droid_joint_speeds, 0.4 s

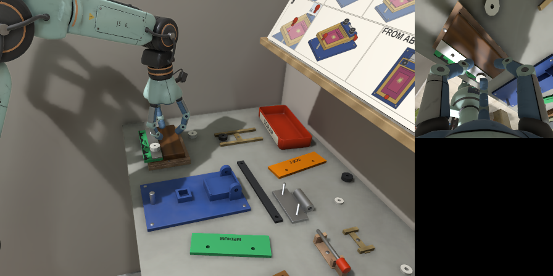R joints -20 6 92 -6 68 114, 457 143 74, 2 -1 -100, -4 -100 1, 43, tips 0 -29 147, 26 15 147, -26 15 147. Torso joints 54. Base. Camera 145 -558 523, 45 72 -53, 85 -53 0

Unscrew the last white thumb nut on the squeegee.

[0.00, -0.20, 0.29, 0.01, -0.07, 1.69, 0.69, 0.000, 0.000, 0.000, 0.000, 0.000, 0.000, 0.000, 0.000, 0.000, 0.000, 0.000, 0.000, 0.000]
